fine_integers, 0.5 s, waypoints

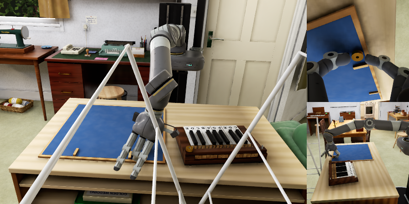R 820 -123 21, -3 -21 -98, 93 -36 5, 28, tips 0 -27 158, 30 125 157, 0 24 160, -30 125 157. Base. Camera 1553 -67 570, -91 -3 -42, -4 100 3
82042,-12262,2141,24542,16803,-2141,2750,0,-2676,15806,3034,12457,15704,0,2404,16009,-3034,12469,15695,0,0,0

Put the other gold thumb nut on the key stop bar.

82047,-12276,2147,24540,16808,-2136,1360,0,-1980,15808,3034,12464,15696,0,1581,16013,-3034,12390,15747,-5,-1,0
